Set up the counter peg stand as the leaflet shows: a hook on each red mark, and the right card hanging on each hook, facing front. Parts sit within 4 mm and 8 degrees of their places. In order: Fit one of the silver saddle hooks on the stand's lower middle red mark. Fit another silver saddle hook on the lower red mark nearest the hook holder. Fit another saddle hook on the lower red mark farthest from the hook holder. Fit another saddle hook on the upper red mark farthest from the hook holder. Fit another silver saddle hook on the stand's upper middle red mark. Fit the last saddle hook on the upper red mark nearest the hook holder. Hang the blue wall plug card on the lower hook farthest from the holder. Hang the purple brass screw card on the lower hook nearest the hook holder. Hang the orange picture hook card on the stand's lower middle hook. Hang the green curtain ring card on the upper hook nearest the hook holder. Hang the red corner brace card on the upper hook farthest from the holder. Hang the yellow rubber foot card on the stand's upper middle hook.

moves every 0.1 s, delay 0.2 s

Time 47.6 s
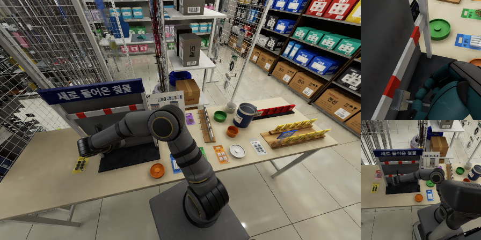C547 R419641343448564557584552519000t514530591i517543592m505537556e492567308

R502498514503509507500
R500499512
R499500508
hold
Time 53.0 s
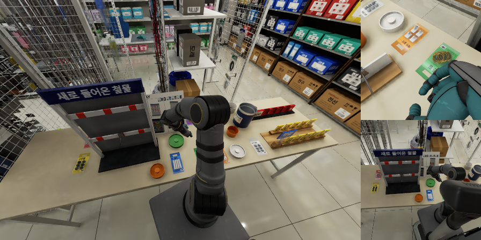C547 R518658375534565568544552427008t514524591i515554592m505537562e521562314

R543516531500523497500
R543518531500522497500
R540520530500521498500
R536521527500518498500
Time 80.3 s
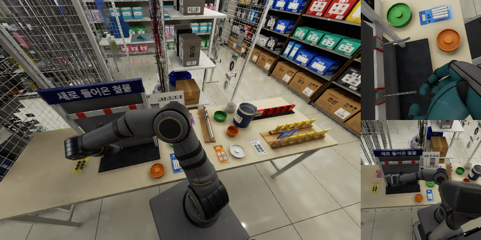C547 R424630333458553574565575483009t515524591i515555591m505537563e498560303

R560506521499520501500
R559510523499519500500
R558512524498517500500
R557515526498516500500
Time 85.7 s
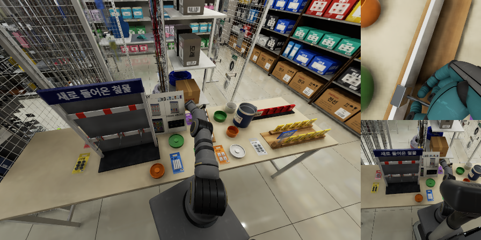C547 R549683422559552562506573432002t515528591i515548592m505537562e525614340

Rt500503499i500499499m500500499
Rt500502500i500498500m501500500
Rt500506500i500498500m501500500
hold
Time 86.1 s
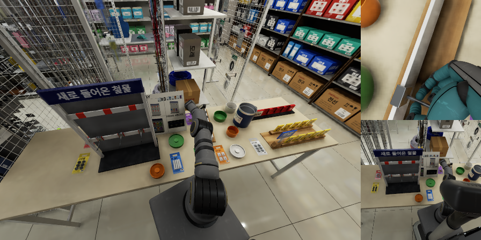C547 R549683422559552562506573432001t515527590i516544591m505537562e525614340

Rt500501500m499500500
R501500500t500502498i500497498m499500499
Rt501503497i501496497m500500497
R501498500
R500494500t501505499i501496498m500500497
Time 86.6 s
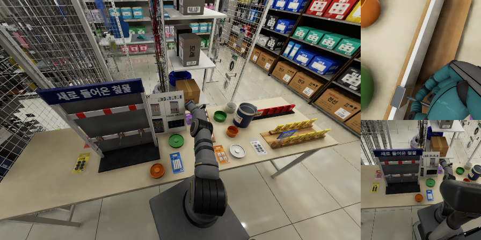C547 R549683422559552562506573432000t515529591i516543592m505537562e525614340

R500488500m500500497
R500483500t500504499
R500479500m500500497
R500477500
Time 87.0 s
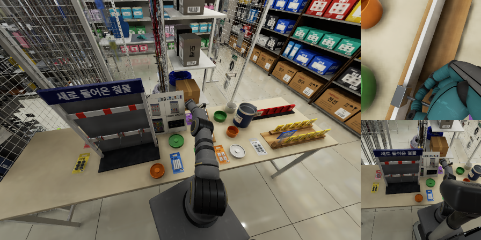C547 R549680422559552562506573432000t515530591i517543592m505537557e525612339

R500483500
Rm500501498
hold
hold
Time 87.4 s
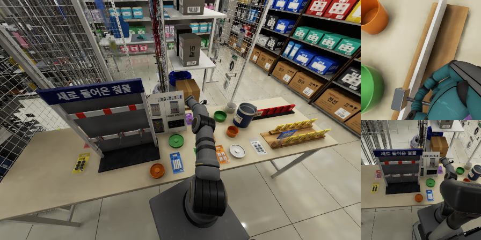C547 R549674423559552562506573432000t515530591i517542592m505537555e526607339

R493496490499497499500t500502499i500497499m500500501
R485493480498493498500m500499502
R476492467497490497500i500497498e506449487
R471495459497489497500m500499502
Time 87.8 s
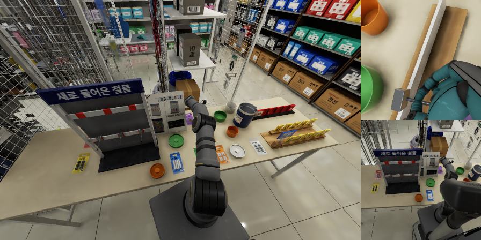C547 R547673420557552563509573432000t514530591i516543592m505537555e527601338

R466498453497489497500
R464500450497488497500t501503498
R463501449496488497500t501504498m500501500
R463502450496489497500t501505498i501496498m500501499
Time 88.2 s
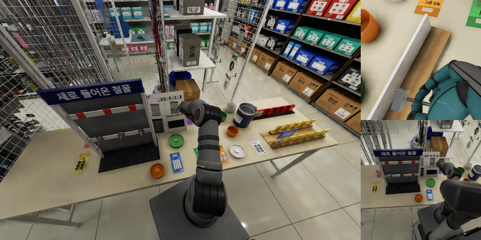C547 R536672406551552569520570432000t514529591i516542592m505536557e527587334

R462501450496489497500m500501498
R461501451497489497500e486481485
R461501451497489497500
R461501451497489498500
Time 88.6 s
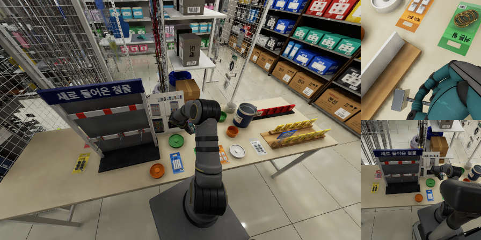C547 R523672388542553573533567433000t515530590i516542592m505537555e521576327

R460500451496489498500
R460500451496490497500
R460500452497490497500
R461499452497490497500
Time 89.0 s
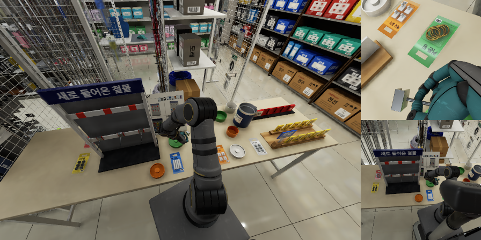C547 R507672368532555577545563437000t515530590i517542592m505537555e514569321

R461498453497490498500t501503499
R460498453497490498500e480499494
R460497453497490497500t501504498i500495497e479502495
R460497453497490497500t501503498i500496497
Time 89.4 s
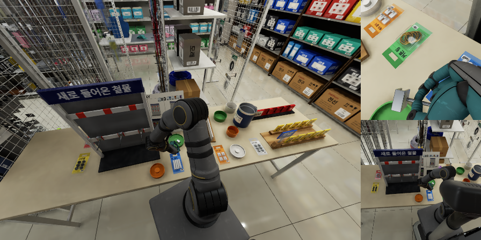C547 R492672351524556579555559441000t515530590i517542592m505537555e506567317

R460496453497490497500t501504498
R459495454497490498500
R459494455497490498500
R459494455497491498500
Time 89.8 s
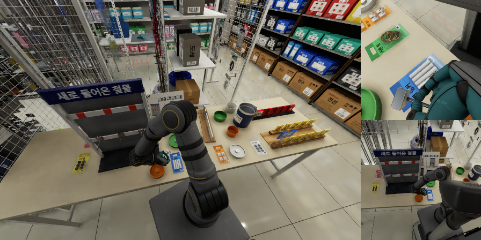C547 R477671334516558580565555447000t515530590i516542592m505537555e497569315

R459493455498491498500
R459492456498491498500
R462492460498492498500e474514490
R468493465498493498500
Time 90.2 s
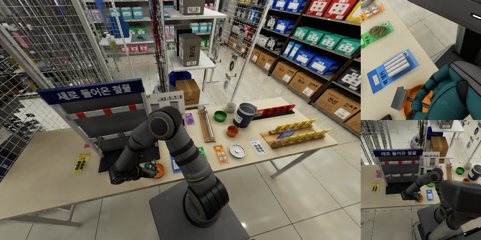C547 R463669319509560580571552453000t515530590i516542591m505537555e490571312

R479495478
hold
R498499499499499500500
hold
